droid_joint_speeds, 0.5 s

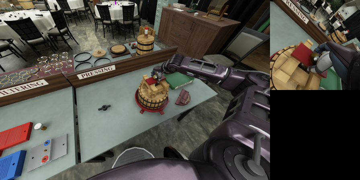R joints 79 69 -86 110 62 -56 39, 512 -263 1018, -1 -1 -100, 98 18 -1, 42, tips 12 11 105, 20 66 106, 5 66 105, -8 36 47, -19 35 43. Torso joints 732. Base. Head -14 52. Camera 125 -22 1447, 60 -15 -79, -25 -97 0

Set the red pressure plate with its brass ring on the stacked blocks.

[0.00, 0.00, 0.00, -0.01, 0.01, 0.01, -0.01, 0.13, -0.002, -0.068, 0.007, 0.001, 0.048, 0.004, 0.001, 0.048, 0.005, 0.000, -0.001, 0.006, -0.001, -0.002, 0.006, 0.000, 0.000, 0.000, 0.000, 0.00, 0.00]
